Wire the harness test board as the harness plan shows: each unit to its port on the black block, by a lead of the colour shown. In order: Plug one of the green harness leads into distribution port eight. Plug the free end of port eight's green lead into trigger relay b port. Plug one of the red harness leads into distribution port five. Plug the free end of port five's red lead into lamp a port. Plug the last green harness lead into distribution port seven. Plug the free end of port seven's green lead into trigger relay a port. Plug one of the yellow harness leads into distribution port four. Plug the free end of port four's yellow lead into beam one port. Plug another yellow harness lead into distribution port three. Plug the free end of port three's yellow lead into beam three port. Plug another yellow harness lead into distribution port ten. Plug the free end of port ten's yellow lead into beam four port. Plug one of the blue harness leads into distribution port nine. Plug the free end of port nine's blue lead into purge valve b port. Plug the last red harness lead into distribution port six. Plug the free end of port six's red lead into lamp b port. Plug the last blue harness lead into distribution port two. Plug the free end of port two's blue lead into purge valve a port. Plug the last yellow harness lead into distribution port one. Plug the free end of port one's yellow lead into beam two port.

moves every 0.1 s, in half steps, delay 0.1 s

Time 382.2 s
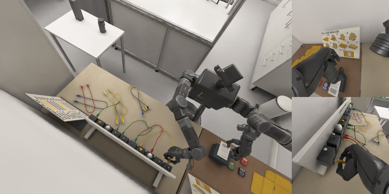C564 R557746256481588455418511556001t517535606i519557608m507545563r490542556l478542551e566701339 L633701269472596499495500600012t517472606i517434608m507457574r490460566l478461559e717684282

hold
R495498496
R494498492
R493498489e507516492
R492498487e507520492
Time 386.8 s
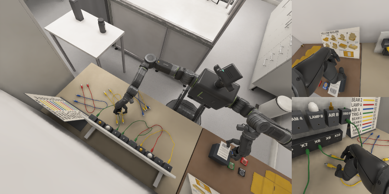C564 R472768338509585448402500483012t517527606i517566608m507543574r490540566l479539560e525721440 L632701269472596499495500600012t517472606i517434608m507457574r490460566l478461559e717684282

R505514491
hold
hold
hold
hold
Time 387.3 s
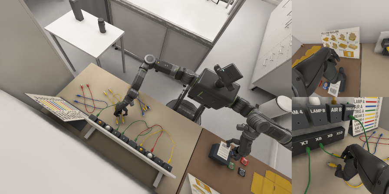C564 R472771337509585448401500483012t517527606i517566608m507543574r490540566l479539560e525721439 L632701270472596499495500600012t517472606i517434608m507457574r490460566l478461559e717684282

hold
R504496499
R508494496
hold
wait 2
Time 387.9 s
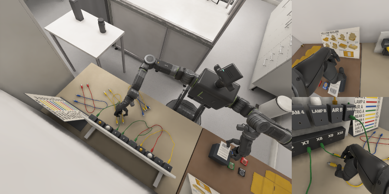C564 R473770337509585448401500483012t517527606i517566608m507543574r490540566l479539560e525721438 L632701270472596499495500600012t517472606i517434608m507457574r490460566l478461559e717684282

R506512489498498499500
R510526478
R511540468
R511540468500498500500
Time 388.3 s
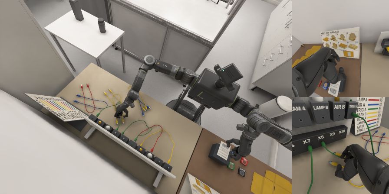C564 R474775333510585448402500482012t517527606i517566608m507543574r490540566l479539560e523721435 L632701270472596499495500600012t517472606i517434608m507457574r490460566l478461559e717684282

R508538475
R507532486
R504518493
hold
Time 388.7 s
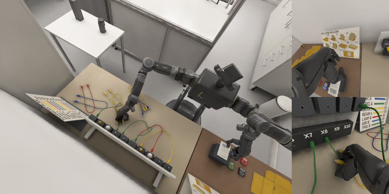C564 R475781330510585448402500481012t517527606i517566607m507543574r490540566l479539560e522721431 L632701270472596499495500600012t517472606i517434608m507457574r490460566l478461559e717684282

hold
Ri500501501
hold
hold
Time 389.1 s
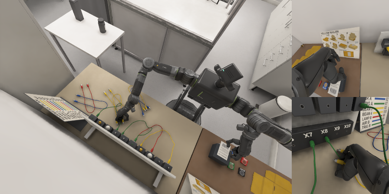C564 R475781329510585448402500481012t517527606i518566607m507543574r490540566l479539560e522721431 L632701270472596499495500600012t517472606i517434608m507457574r490460566l478461559e717684282

hold
hold
hold
R502498501
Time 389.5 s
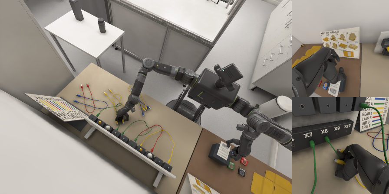C564 R475781329510585448402500481012t517527606i518566607m507543574r490540566l479539560e522721431 L632701270472596499495500600012t517472606i517434608m507457574r490460566l478461559e717684282

R502496501i499501501
hold
hold
Rr499500500
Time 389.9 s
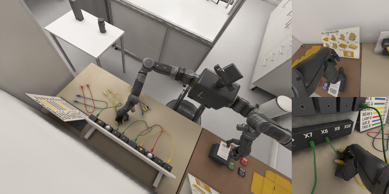C564 R475781329510585448402500481012t517527606i517566608m507543574r490540566l479539560e522721431 L632701270472596499495500600012t517472606i517434608m507457574r490460566l478461559e717684282

hold
hold
hold
Rt500501500i500500501r501500500
